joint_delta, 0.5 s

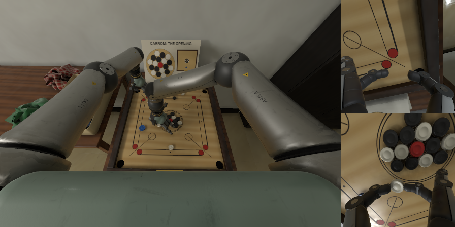R joints 89 -4 -117 85 -63 1 -67, 459 70 28, 0 0 -100, -40 -92 0, 24, tips 0 -24 129, 23 89 140, 0 18 130, -23 90 139. L joints 86 2 -135 23 -63 38 12, 715 218 60, 1 1 -100, 35 94 1, 37, tips 0 28 129, 23 -99 133, 0 -27 131, -23 -101 130. Torso joints 719. Base. Head 0 57. Camera 127 1 682, 54 0 -84, 0 -100 0

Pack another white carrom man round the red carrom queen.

R552474414358534635131485t500505497i500499500m500493498r500500500 L500500500500500500500499t500500500i500496496m500500500r500498499 B500500500
